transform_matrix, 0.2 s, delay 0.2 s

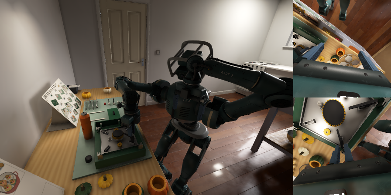R 455 -40 156, -1 -1 -100, -93 -38 1, 14. L 309 171 327, 0 0 -100, 0 100 0, 110. Base. Camera 777 419 618, -62 -67 -42, -74 67 2
right matrix: 0.379 -0.925 -0.006 0.455 -0.926 -0.379 -0.006 -0.040 0.003 0.008 -1.000 0.156; gripper: 0.014
left matrix: -1.000 -0.001 0.000 0.309 -0.001 1.000 -0.001 0.171 0.000 -0.001 -1.000 0.327; gripper: 0.110
base: 0.000 0.000 0.000

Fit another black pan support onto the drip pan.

right matrix: 0.316 -0.949 -0.005 0.433 -0.949 -0.316 -0.005 -0.102 0.003 0.006 -1.000 0.170; gripper: 0.018
